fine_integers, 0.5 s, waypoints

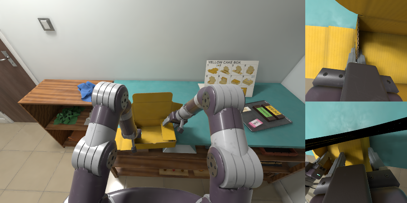R 505 -89 884, 20 39 -90, 9 -92 -38, 68. L 467 129 820, 47 2 -88, 2 -100 -2, 7. Base. Camera 22 2 1542, 72 2 -69, 3 -100 0
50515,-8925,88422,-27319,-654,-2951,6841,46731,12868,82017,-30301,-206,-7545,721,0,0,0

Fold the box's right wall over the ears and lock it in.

50680,-9092,85392,-28661,-882,-3182,4519,46761,12793,81308,-30345,-100,-7629,0,1,13,2
